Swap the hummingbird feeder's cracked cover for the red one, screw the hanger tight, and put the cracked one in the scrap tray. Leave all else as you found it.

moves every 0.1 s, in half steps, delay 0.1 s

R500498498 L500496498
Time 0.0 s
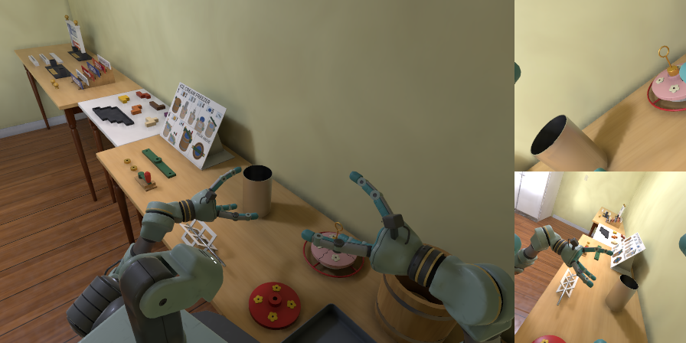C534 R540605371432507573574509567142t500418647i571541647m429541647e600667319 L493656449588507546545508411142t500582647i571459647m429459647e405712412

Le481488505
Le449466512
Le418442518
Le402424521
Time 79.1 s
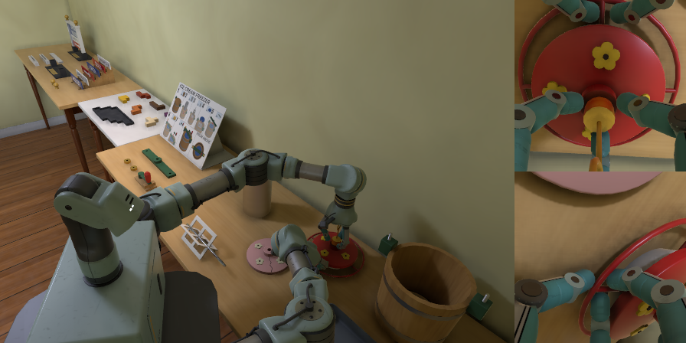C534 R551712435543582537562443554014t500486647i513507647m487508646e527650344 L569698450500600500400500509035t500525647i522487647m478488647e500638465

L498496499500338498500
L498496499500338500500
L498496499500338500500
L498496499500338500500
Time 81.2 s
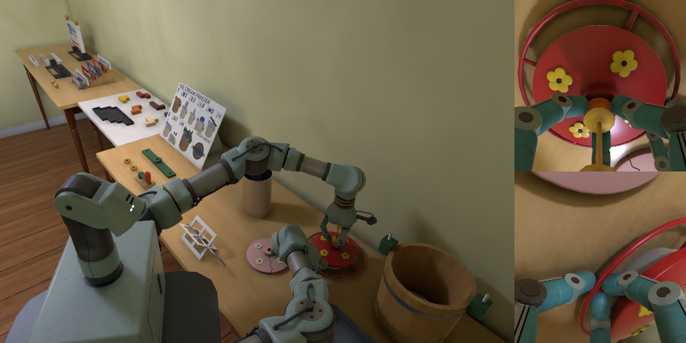C534 R551713435543582537562443554008t500486646i508506645m489507645e527650344 L570698450500600500498500400025t500520647i517489647m481490647e500629463

Rm502498499 L498496499502662500500
L498496499500662500500
L498496499500662500500i498502499m504500499
L498496499500660500500
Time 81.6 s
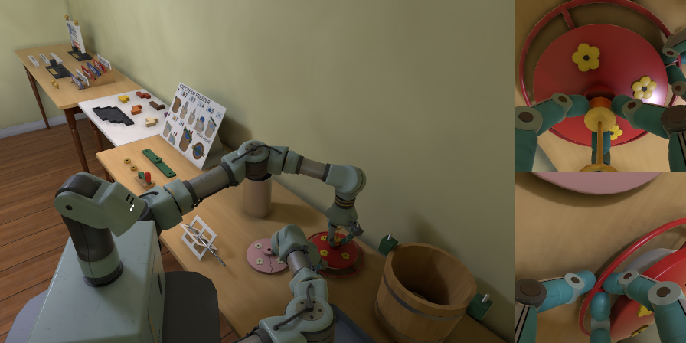C534 R551713435543582537562443554009t500486646i509506645m489507645e527650344 L570698450500600500426500433025t500520647i517490647m482490647e500633465

L498496499500662500500
Ri501498500m501499499 L498496499500662500500
L498496499500662500500t500498499
L498496499500662500500
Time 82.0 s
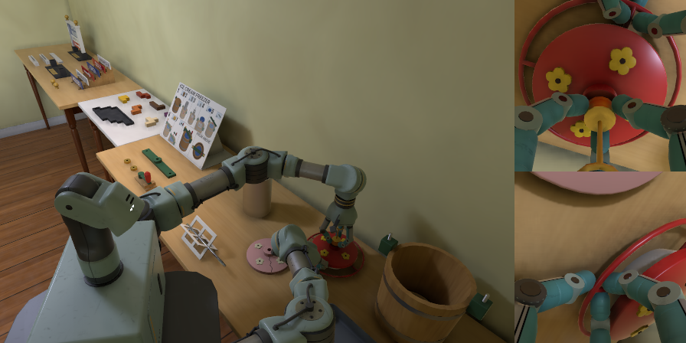C534 R551713435543582537562443554009t500486646i509506645m489507645e527650344 L570698450500600500400500508025t500520647i518490647m483490647e500639466

L498496499500662500500
Rm502498499 L497496497502662500500i497502498
L497496497502662500500
L497496497500662498500i496502498
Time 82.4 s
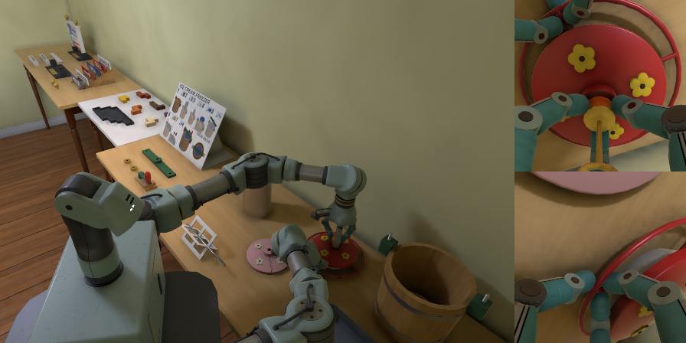C534 R551713435543582537562443554009t500486646i509506645m489507645e527650344 L570698450500600500437500578025t500520647i518490647m483490647e501644466

Ri501498500 L497496497500662500500m503501498e506528492
L498496499500662500500
L498496499502662500500
L498494499500662500500m503502499
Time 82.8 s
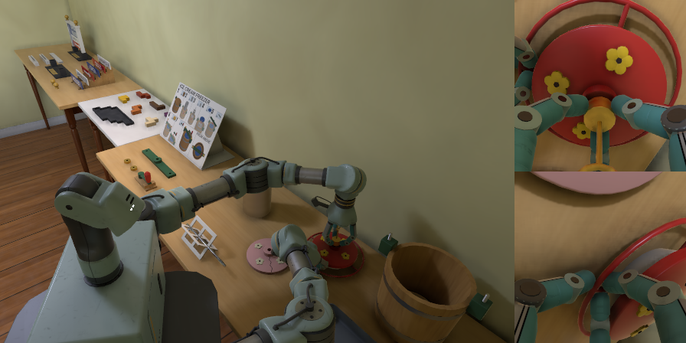C534 R551713435543582537562443554009t500486646i509506645m489506645e527650344 L570698450500600500514500599024t500520647i518490647m483490646e501648466

L495496497500662500500t500498499
L498494499500662500500
L496496499500662500500
L498494499500662498500i496503498
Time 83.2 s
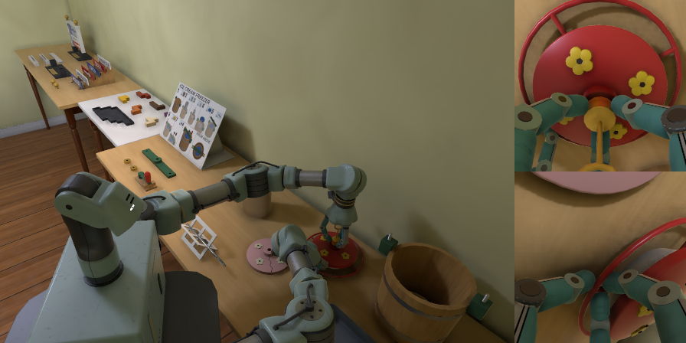C534 R551713435543582537562443554009t500486646i509506645m489506645e527650344 L570698450500600500582500557024t500520646i518490646m482490646e502652465

L497496497500662500500m504502499
L497496497501654498500t500503499i500501499m500499499
L497496497502618500500t500505499i502500499m498498499
L498494499502568500500t500506500i503499499
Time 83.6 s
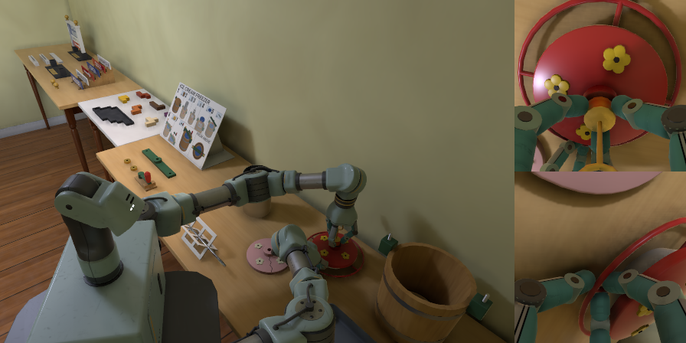C534 R551713435543582537562443554009t500486646i509506645m489506645e527650344 L570698450500600500598500480025t500521646i518490646m482490647e502657463

L498496499500492500500t500503501m498498500
L498496499500424500500i503498501m498498501
L497496497500376500500m498499501
L495496497500350500500
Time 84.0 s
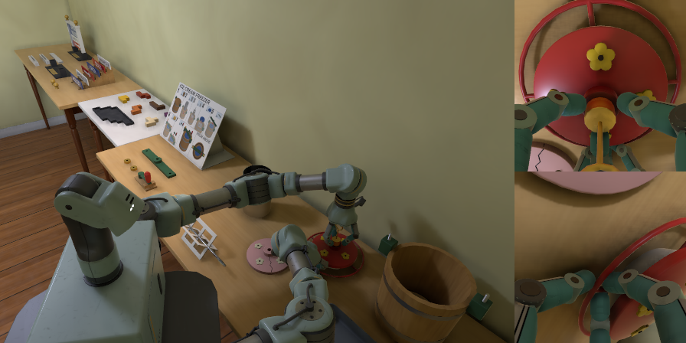C534 R551713435543582537562443554009t500486646i509506645m489506645e527650344 L570698450500600500593500463032t500526646i520489646m480488646e503657463

L496496499500342500500m499500500
L498494499500338498500
L497496497500338500500
Rt500503499m501499500 L497496497500338500500
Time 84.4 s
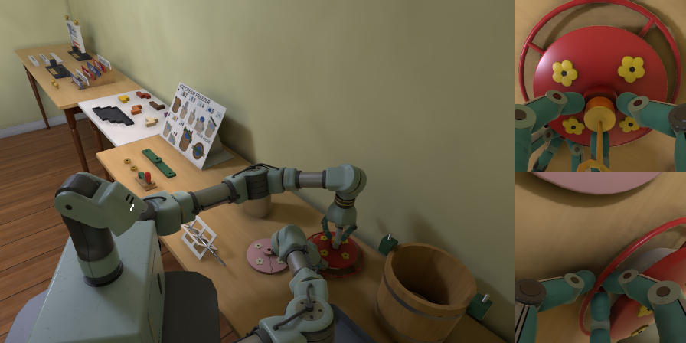C534 R551713435543582537562443554009t500486646i509505645m489506645e527650344 L570698450500600500593500538034t500525647i522488646m478487647e502653465

L498496499500338500500
L498496499500336500500
L498496499500336500500
Rt500502499 L497496497500336500500
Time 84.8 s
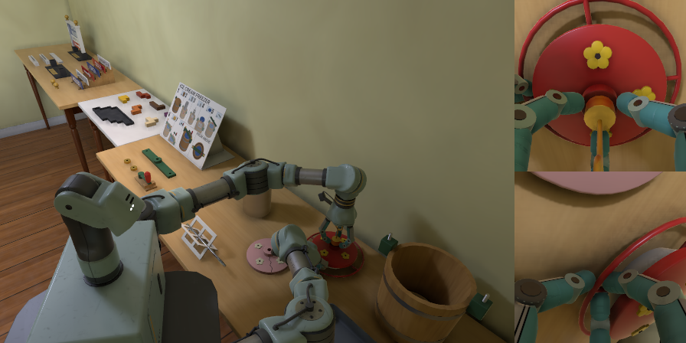C534 R551713435543582537562443554009t500486646i509506645m489506646e527650344 L570698450500600500535500594034t500525647i522488646m478487647e501648466

Rt500501499i501499500m500499500 L498496499500338500500
Rt500501500i502500501 L498496499500338500500
Rt500501500 L498496499500338500500
Rt500502499i501499500 L498496499500336500500
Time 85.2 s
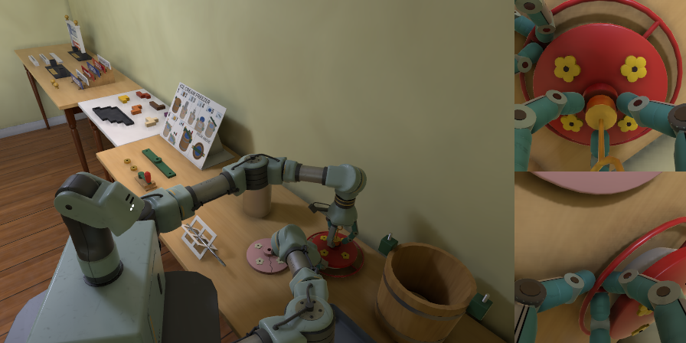C534 R551713435543582537562443554010t500486646i510506646m488506646e527650344 L570698450500600500455500590034t500525647i522488646m478487647e501644466

L497494497500336500500
Rt500501500m499500500 L497496497500338500500
Ri501500500 L497496497500338500500
Rt500501500i500499500m501500500 L497496497500338500500
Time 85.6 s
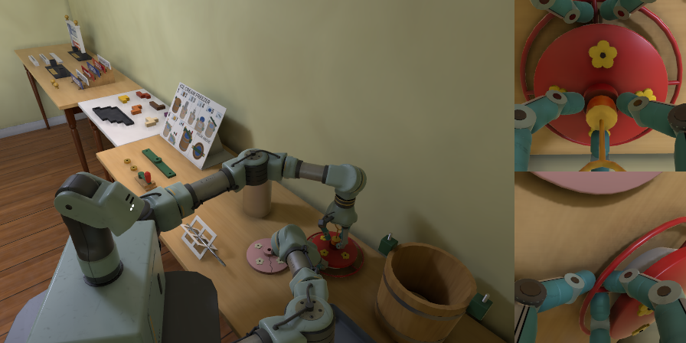C534 R551713435543582537562443554010t500486646i510506646m488507646e527650344 L570698450500600500404500528034t500525647i522488646m478487647e500639466

L498496499500336500500
Ri500499500 L498494499500336500500
Rm500499500 L498496499500336500500e504464483
L498496499500338500500
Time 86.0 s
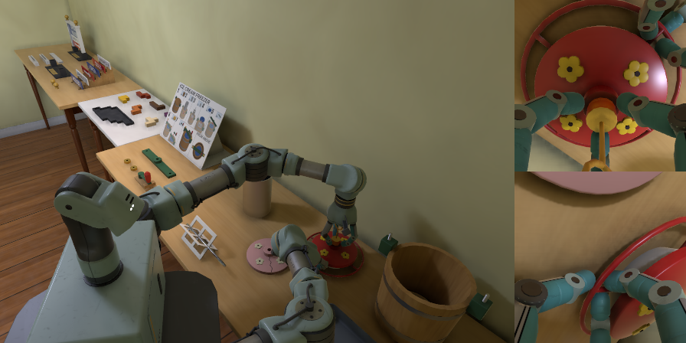C534 R551713435543582537562443554011t500486646i511506646m488507646e527650344 L570698450500600500414500449034t500525647i522488646m478487647e500635465

Rt500500499 L498496499500338500500
Rt500499500i501500500 L498496499500338500500t500496500i497502500m503502500
L497496497500338500500t500495500i496502500m504503500
Rt500501500i500499500 L497496497502344500500t500495500i496502500
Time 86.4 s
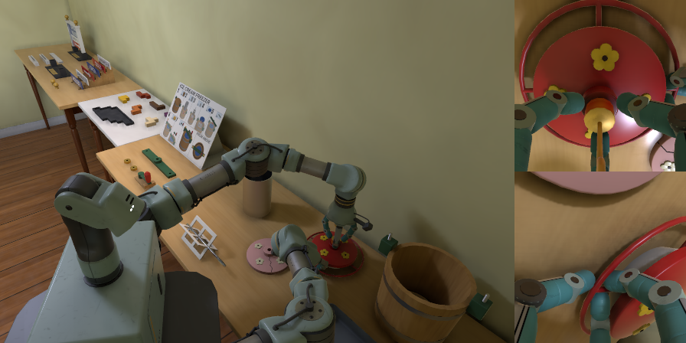C534 R551713435543582537562443554011t500486646i511506646m488507646e527650344 L570698450500600500479500402033t500525647i521488647m479488647e500629463

Ri498499499m502499499 L498496499502382500500t500497499i495503498m505503498
Rt500502499 Lt500493497i490506495m510506495
Lm510506495
Rt500501500i500499500m501500500 Lt500498499i496502498m505503498
